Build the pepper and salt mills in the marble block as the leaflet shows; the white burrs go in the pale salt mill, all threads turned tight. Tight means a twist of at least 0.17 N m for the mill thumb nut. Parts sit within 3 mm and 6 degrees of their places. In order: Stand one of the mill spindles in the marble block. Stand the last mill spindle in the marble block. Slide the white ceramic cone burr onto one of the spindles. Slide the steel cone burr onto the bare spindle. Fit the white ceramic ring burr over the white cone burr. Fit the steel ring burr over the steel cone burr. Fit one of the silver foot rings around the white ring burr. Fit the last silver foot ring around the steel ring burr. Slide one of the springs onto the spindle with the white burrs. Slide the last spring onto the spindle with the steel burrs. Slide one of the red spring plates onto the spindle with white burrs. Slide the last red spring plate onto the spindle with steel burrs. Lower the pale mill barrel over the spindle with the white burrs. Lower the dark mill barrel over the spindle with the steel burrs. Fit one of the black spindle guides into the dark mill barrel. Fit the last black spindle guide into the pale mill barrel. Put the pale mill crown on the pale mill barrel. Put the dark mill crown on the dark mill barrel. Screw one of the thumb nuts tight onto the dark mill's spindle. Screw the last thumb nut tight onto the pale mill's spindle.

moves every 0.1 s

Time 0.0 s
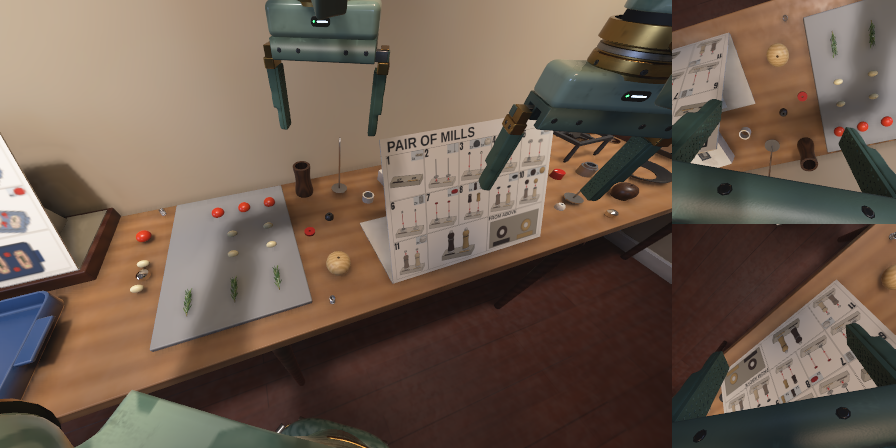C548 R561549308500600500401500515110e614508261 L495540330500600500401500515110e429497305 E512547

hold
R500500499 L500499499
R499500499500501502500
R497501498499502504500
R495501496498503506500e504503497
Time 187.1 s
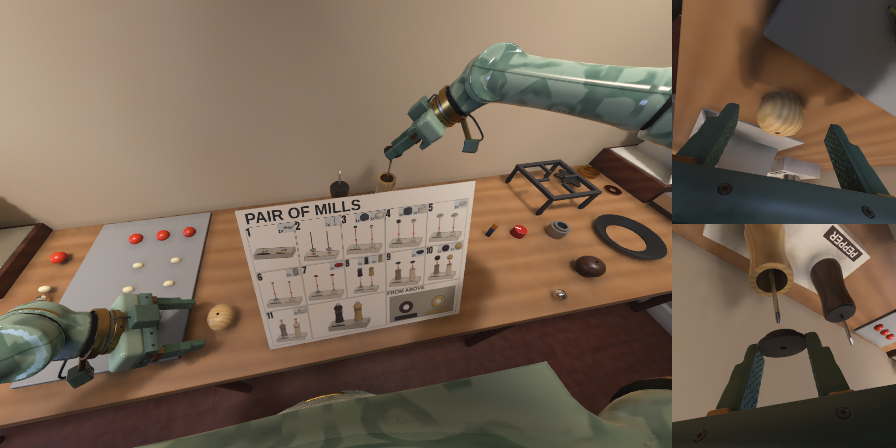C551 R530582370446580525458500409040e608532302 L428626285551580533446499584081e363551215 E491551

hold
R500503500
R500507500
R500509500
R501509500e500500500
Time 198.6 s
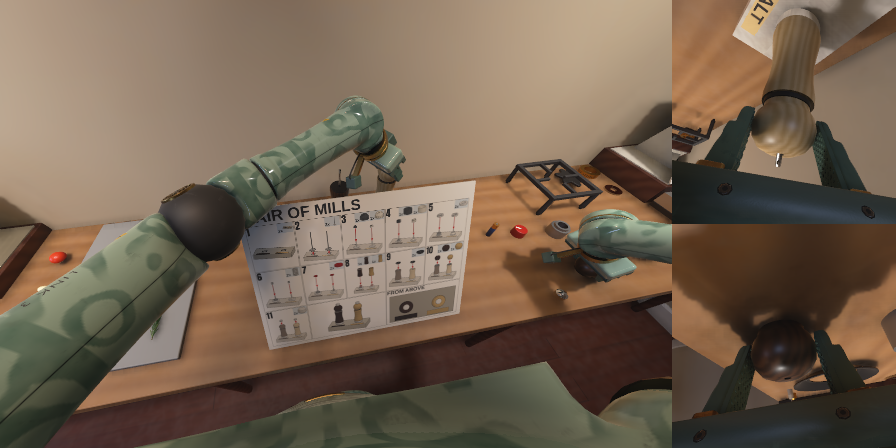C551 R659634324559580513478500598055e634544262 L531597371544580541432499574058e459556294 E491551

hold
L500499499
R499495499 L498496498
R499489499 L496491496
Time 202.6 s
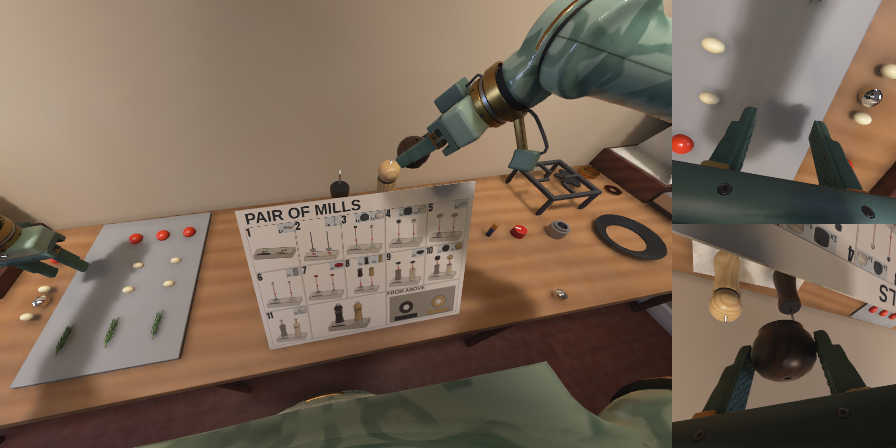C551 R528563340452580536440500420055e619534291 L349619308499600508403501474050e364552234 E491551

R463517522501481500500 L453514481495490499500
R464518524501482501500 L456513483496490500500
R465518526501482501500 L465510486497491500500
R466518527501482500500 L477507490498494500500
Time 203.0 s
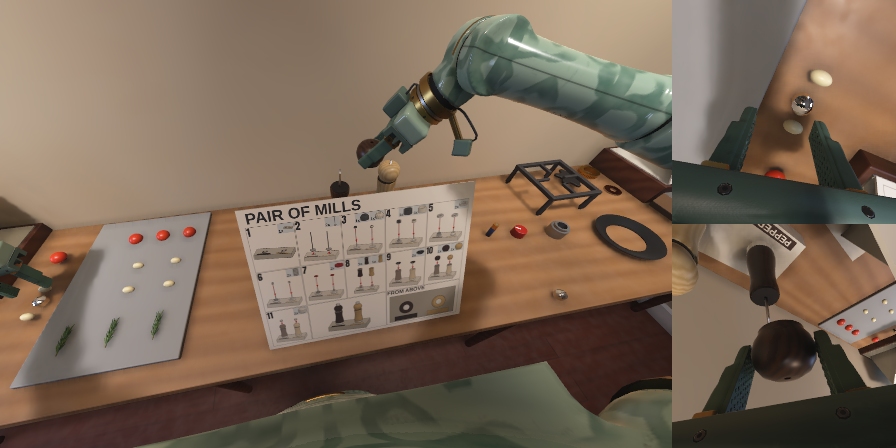C551 R512571350444580521465500406055e605539305 L331625301500600502408501460050e366555238 E491551

R470517526501484500500 L487503495499497500500
R476515522501487500500
R484513515501491500500
R492513508501495500500
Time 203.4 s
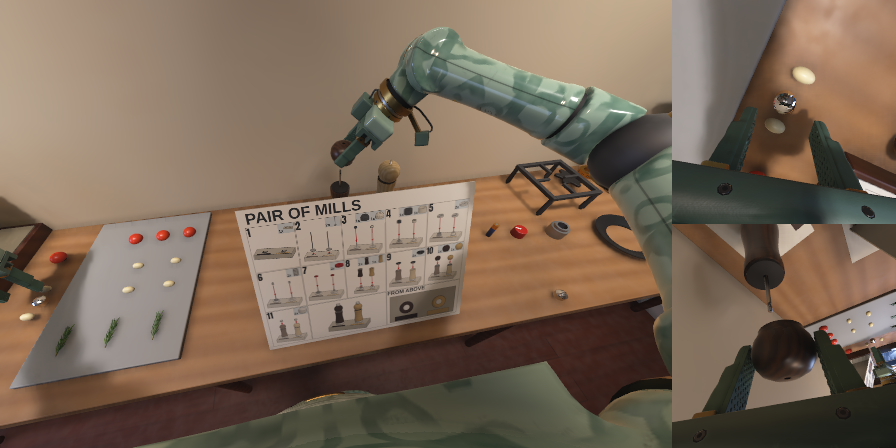C551 R500578359441580509485500401055e591544312 L327626299500600501410501457050e366556240 E491551

R498510504
R501504502500500500500
hold
hold
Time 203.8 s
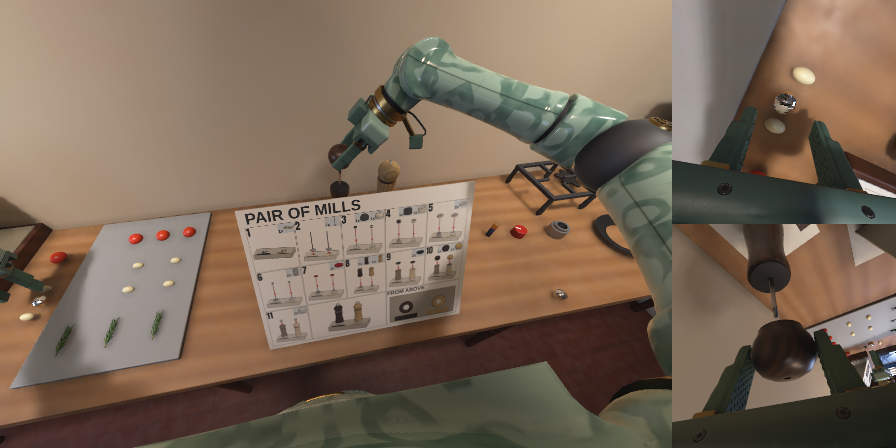C551 R499580360441580508487500401055e590546313 L327626299500600501410500457050e366556240 E491551

hold
R500504500
R500508501
R500510501
R500510501
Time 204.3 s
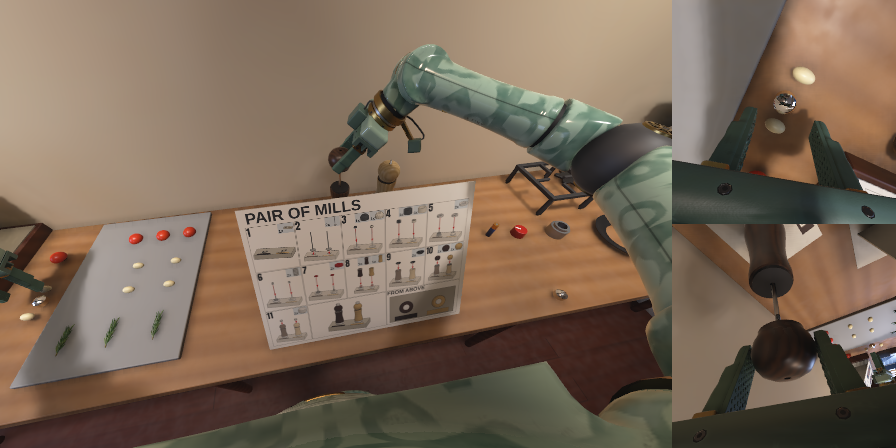C551 R499583360441580508487500401055e590547313 L327626299500600501410500457050e366556240 E491551

R500508500
R500505500
R500503500
hold
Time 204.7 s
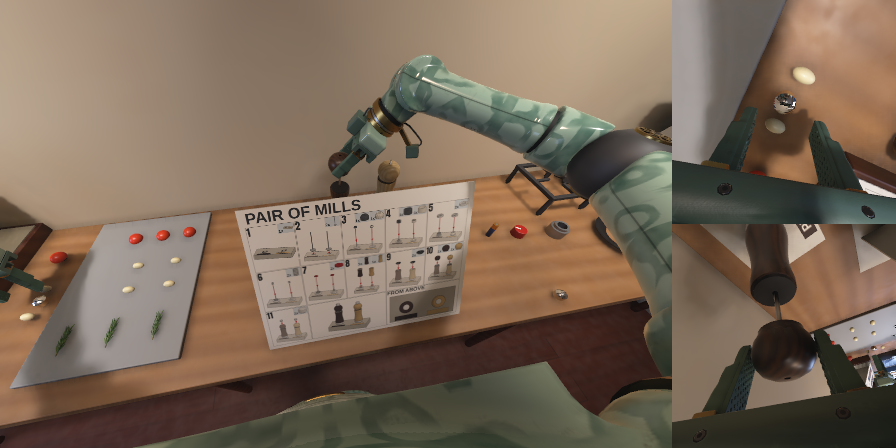C551 R499586361441580508487500401055e589549313 L327626299500600501410500457050e366556240 E491551

hold
R501499499
R501500499
R500505499 L500500499500502500500
R500511500 L501501498500505500500
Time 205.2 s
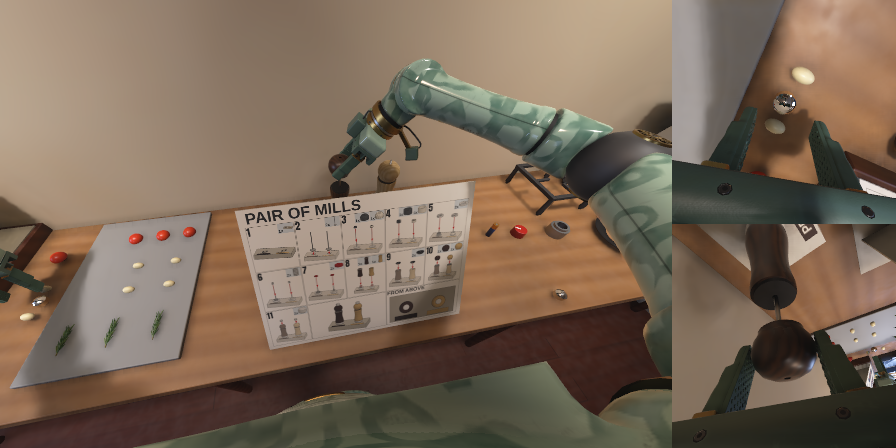C551 R499588360441580508487500401055e589549313 L327626299500600501409500459050e366556240 E491551

R500520500e500507499 L501505498500506500500
R501525500 L501510498500505501489
R501521500 L501518499500503500500
R500513500 L501522499
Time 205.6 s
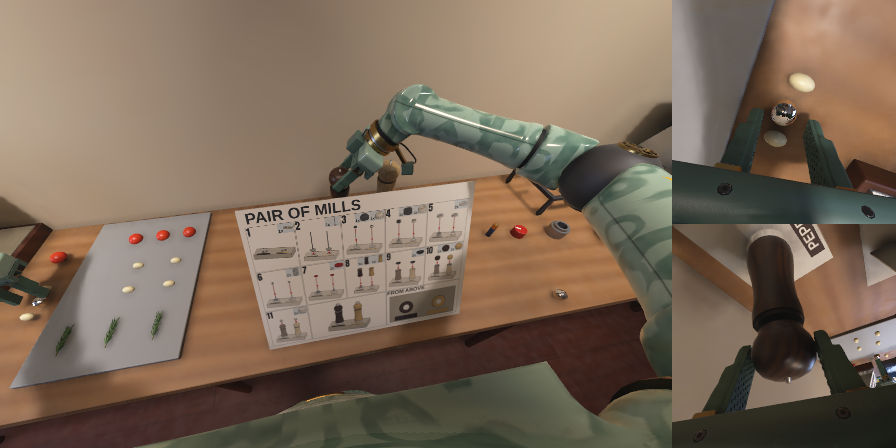C551 R499597361441580508487500401055e589553312 L328632299500600500406500465039e367558240 E491551

R500506499 L500519499
L500514499500500501500
L500507500
hold
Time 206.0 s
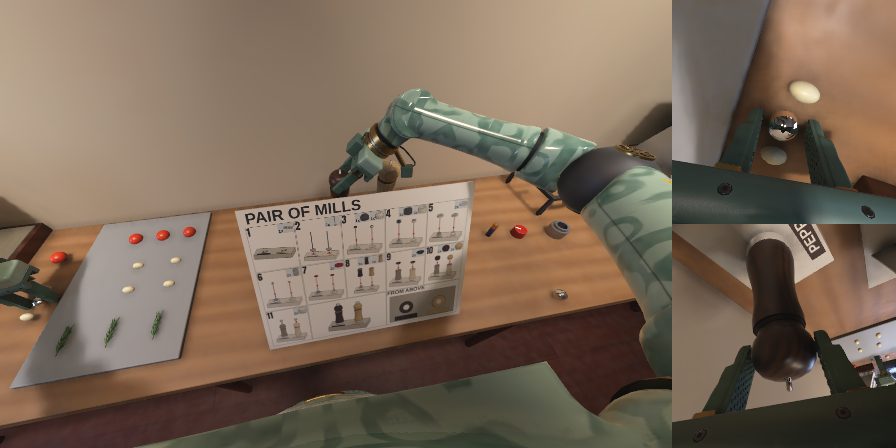C551 R499598360441580508487500401055e589554312 L328637299500600500406500465039e368561242 E491551

L500500500
L500500500500500500461
hold
hold
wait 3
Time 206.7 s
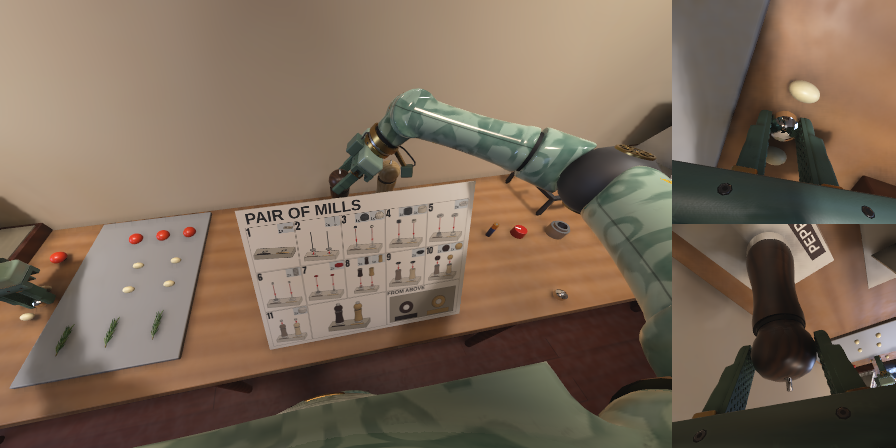C551 R499598360441580508487500401055e589554312 L328637299500600500406500465024e368561243 E491551

R500500500500500500517
hold
hold
hold
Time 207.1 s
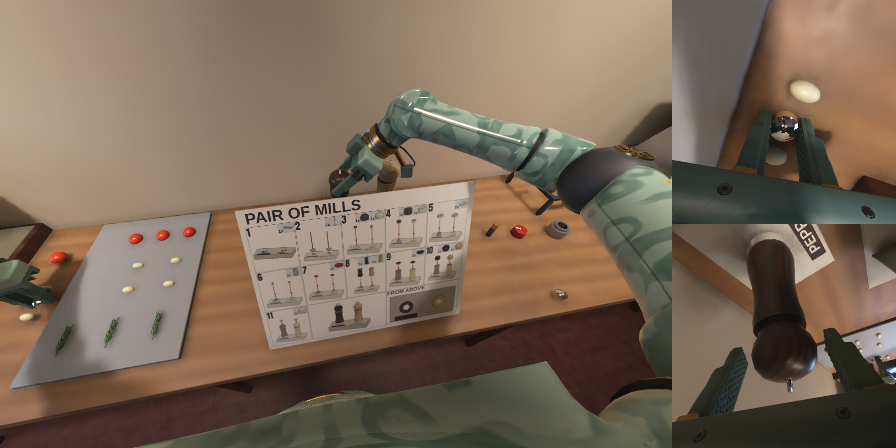C551 R499598361441580508487500401072e589554312 L328637299500600500406500465024e368561242 E491551

R502497499 L500496499
R505492499 L501491499
R509484498 L501485500
R514476497 L501478499
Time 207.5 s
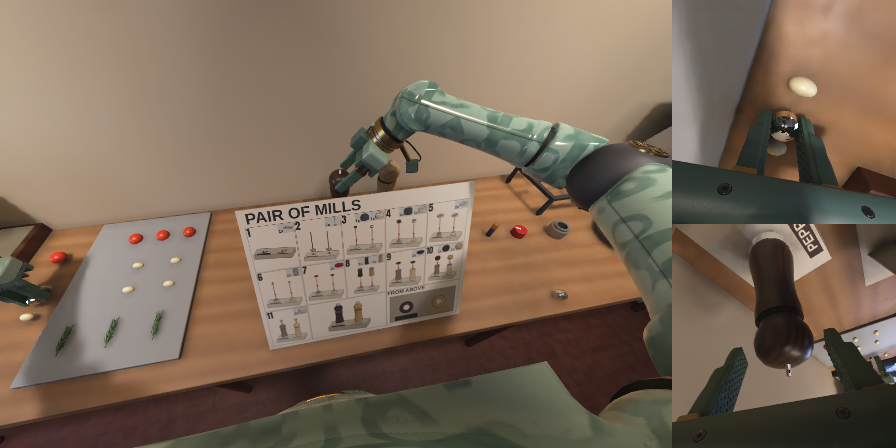C551 R502593360441580508487500401072e591552312 L328633299500600501406500465024e367559241 E491551

R520471496500500500478 L505477500
R526470496 L511482501
R528470495 L520485503500498499500
R528471495 L529485505500497499500
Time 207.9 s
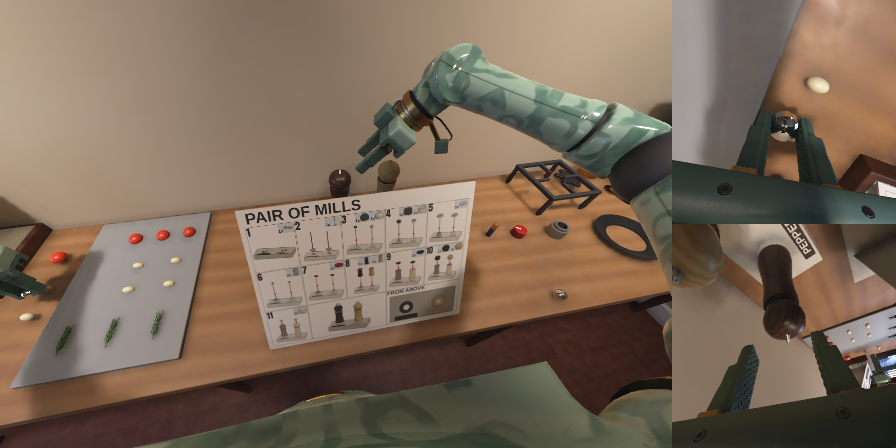C551 R513580359441580509487501401050e599546308 L334625300500600501407500463024e365555237 E491551

R524476496 L536485505500497500500e495488490
R516483497 L542484506500497500500
R508491498 L543484506500497499500
R503497499 L539485505499497499500
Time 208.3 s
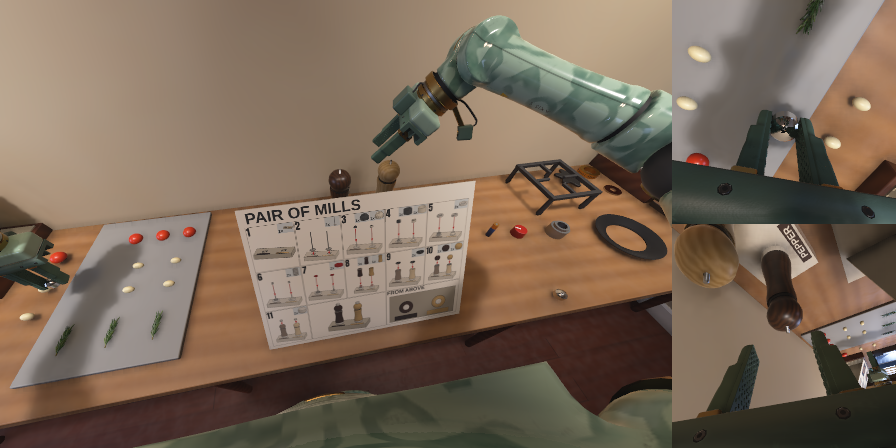C551 R519574358441580508487500401050e604543305 L351618303499600501409499459024e364551232 E491551

L531488504499498499500
L521492503500498499500
L511496502
L504498500
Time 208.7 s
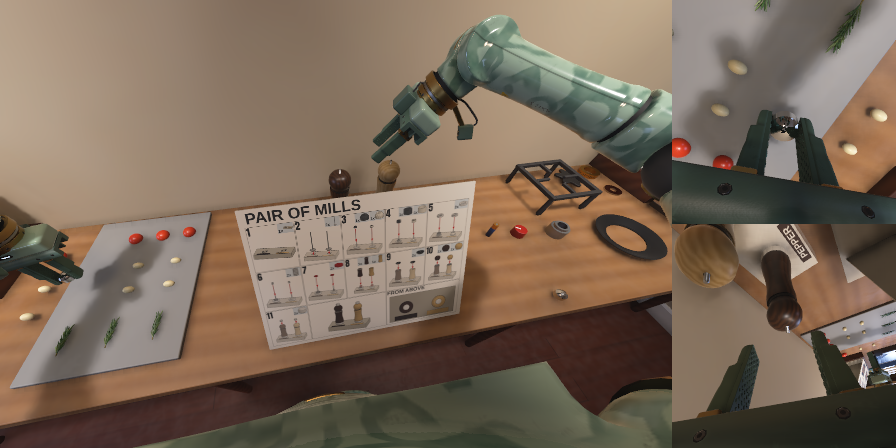C551 R519574358441580508487500401050e604543305 L359615304500600501410500457024e364550232 E491551

hold
hold
B500499500
B501492500
B502479500
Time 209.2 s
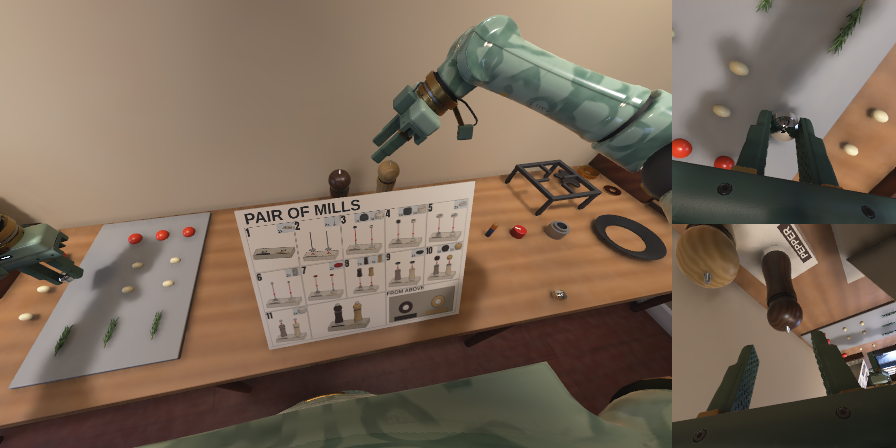C551 R519574358441580508487500401050e605543306 L359615304500600501410500457024e365550233 E491551

R504500501 B503465499
B503456499
B504453499
B504456500
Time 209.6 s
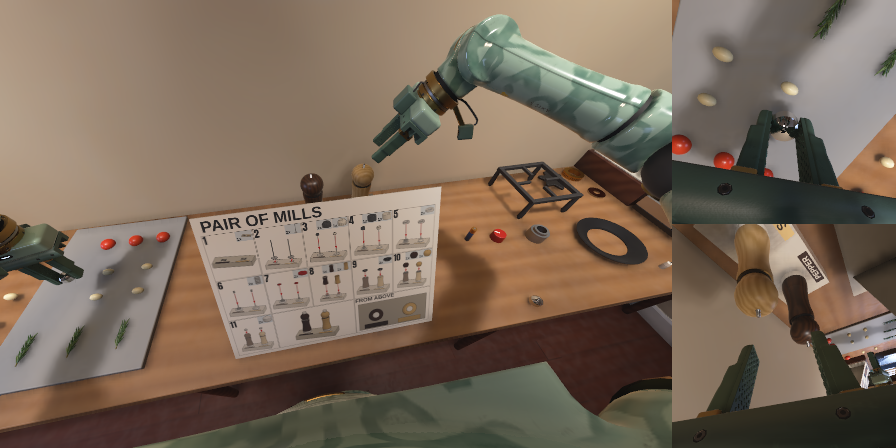C551 R519574358441580508487500401050e603543305 L359615304500600501410500457024e363550232 E491551

B503464500
B502477500
hold
hold
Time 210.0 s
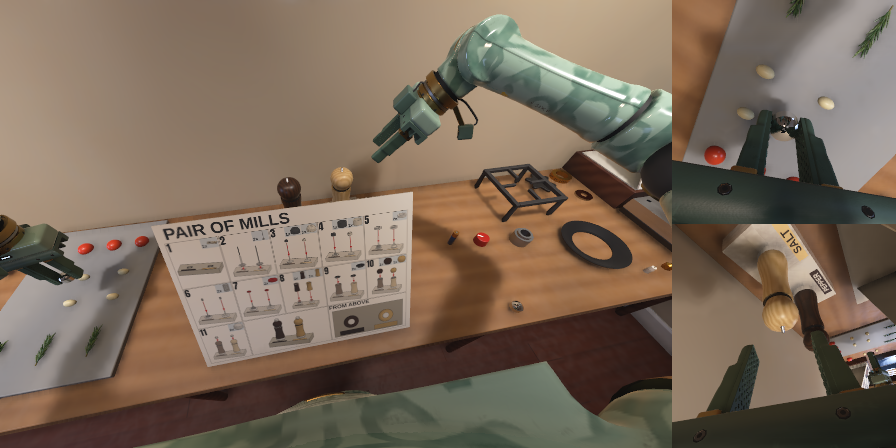C551 R519574358440580508487500401050e603543305 L359615304499600501410500457024e362550232 E491551

hold
hold
hold
hold
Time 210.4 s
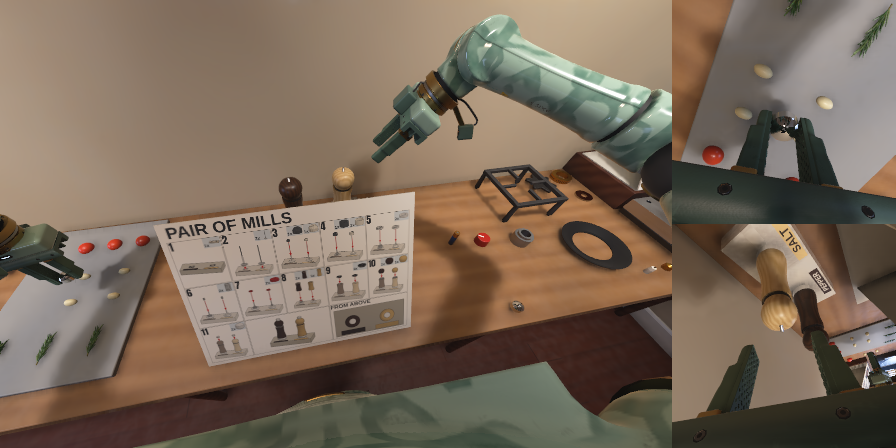C551 R519574358441580508487500401050e604543305 L359615304500600501410500457024e363550232 E491551

hold
hold
hold
hold
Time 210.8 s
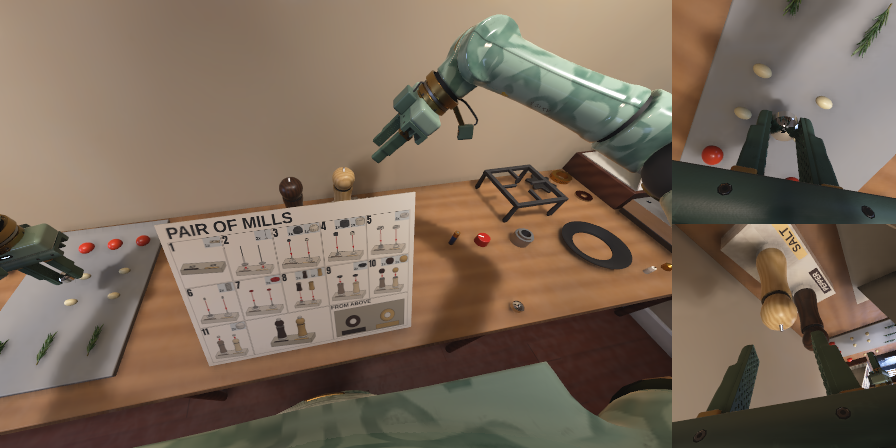C551 R519574358441580508487500401050e604543305 L359615304500600501410500457024e364550232 E491551

R506499496500501499500 L506497502500498500500
R512498491500502497500 L513495505500495500500
R523498484499503495500 L526490510500492500500
R533498477498504493500 L536487515500488500500
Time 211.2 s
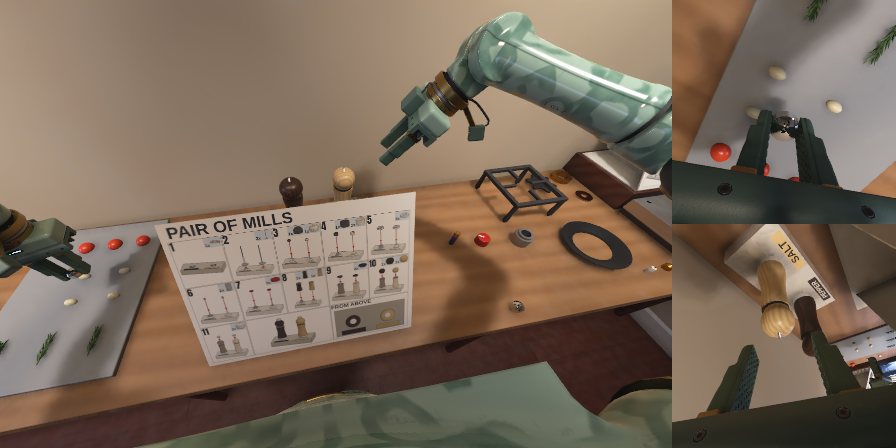C551 R523574355443582509485501401050e609541302 L363614306500600501412500452024e364550234 E491551

R540498472498505492500 L543484518500486500500
R543500469498505491500 L547483520500485500500
R544504468497505490500 L548482520500484499500
R544508468496505490500 L548483520499484499500
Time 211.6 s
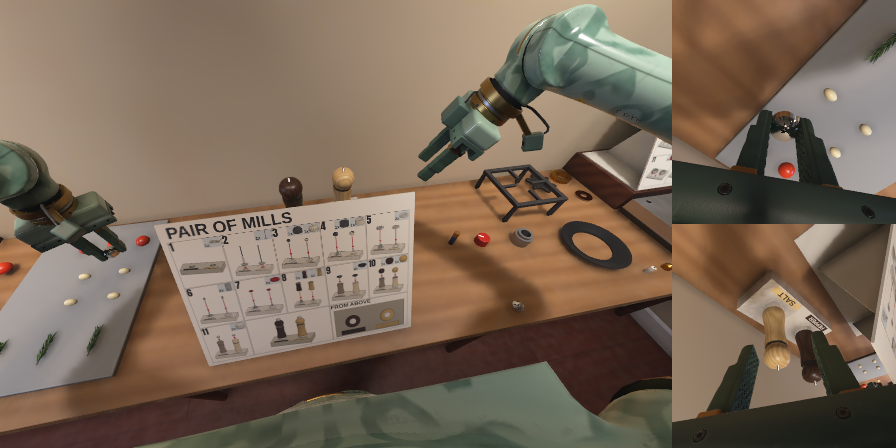C551 R543574342456589511476501403050e621538290 L385606315500600501426500432024e367550245 E491551

R544513468496506490500 L547483520499484500500
R543517469496506490500 L547483520500483500500
R541522470496505490500 L547483520501484500500
R539526471496505491500 L547483520500484499500
